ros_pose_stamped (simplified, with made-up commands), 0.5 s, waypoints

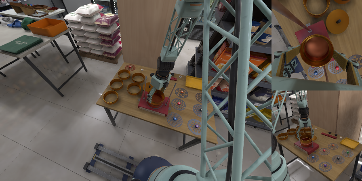R 580 239 137, 0 0 -100, 87 -50 0, 146. Base. Camera 51 235 854, 58 21 -79, 34 -94 0
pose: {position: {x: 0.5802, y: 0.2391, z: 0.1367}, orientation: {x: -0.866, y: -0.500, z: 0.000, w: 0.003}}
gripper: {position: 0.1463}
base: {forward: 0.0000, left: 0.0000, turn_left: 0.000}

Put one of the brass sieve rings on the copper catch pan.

pose: {position: {x: 0.5809, y: 0.2394, z: 0.1318}, orientation: {x: -0.866, y: -0.500, z: -0.002, w: 0.000}}
gripper: {position: 0.1435}
base: {forward: 0.0000, left: -0.0002, turn_left: 0.000}
